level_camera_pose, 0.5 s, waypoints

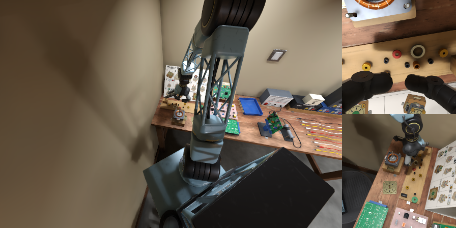R 83 711 686, -3 100 9, -92 -6 40, 15, tips 0 -21 158, 30 125 157, 0 18 160, -30 124 158. Base. Camera 836, 0 80 60, 100 0 0
R521678422497600509408494540015t500500500i500500500m500500500r500500500 B500500500

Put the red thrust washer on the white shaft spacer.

R521699425498599510409494541015i500499500r500501499
